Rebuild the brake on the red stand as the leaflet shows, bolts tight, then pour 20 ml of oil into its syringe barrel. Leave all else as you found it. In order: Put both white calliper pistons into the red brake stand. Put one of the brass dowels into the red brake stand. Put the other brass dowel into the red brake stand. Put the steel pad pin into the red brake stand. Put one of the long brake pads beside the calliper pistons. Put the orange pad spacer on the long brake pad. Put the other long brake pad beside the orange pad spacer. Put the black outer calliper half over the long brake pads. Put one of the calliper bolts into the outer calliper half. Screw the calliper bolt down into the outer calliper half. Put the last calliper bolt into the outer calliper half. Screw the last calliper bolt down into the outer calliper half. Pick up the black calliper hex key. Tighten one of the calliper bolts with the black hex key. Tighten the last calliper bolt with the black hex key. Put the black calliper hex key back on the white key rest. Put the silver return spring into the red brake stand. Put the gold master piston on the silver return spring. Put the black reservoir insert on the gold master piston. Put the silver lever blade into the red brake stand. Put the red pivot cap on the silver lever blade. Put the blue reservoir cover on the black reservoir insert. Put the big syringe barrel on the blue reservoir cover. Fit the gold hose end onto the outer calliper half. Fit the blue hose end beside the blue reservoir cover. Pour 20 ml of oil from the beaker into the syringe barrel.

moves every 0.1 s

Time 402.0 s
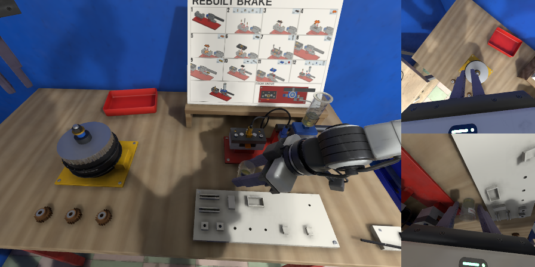C549 R529618315458585532440500420058e616517273 L415553324481597518571500571016e381497254 E500548

R500498500
R500490500
R500480500
R500472500
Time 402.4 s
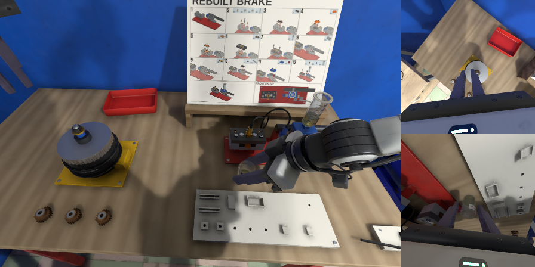C549 R530613315458585532440500420058e616513272 L415553324481597518571500571016e381497254 E500548

R501469499
R505469495500498498500
R511468490501495495500
R522466485504489489500
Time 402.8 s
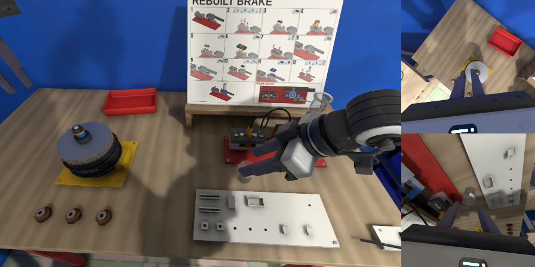C549 R532599312459586531443503418058e617502263 L415553324481597518571500571016e381497254 E500548

R531463481506481483500
R537463481506475479500
R540464485505473477500
R541465491503472476500
